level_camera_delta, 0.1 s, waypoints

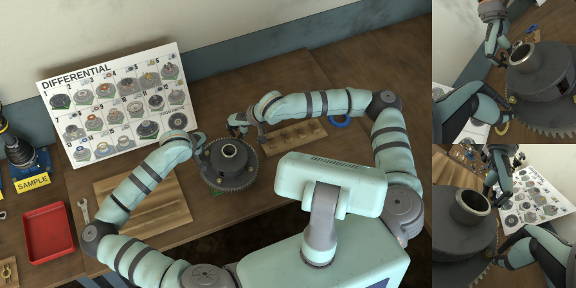R 48 1084 696, 0 100 0, -92 0 40, 2, tips 14 28 105, 14 48 105, 5 37 63. L -63 1086 634, 0 100 0, -41 0 -91, 0, tips 13 -31 105, 13 -50 106, 6 -36 63. Base. Camera 1180, -1 85 52, 100 1 0

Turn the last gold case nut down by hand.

R491500503500499500499t499501499i500500500m500500500 L495501492500501500501t501500500i500500500m500500499 B500500500
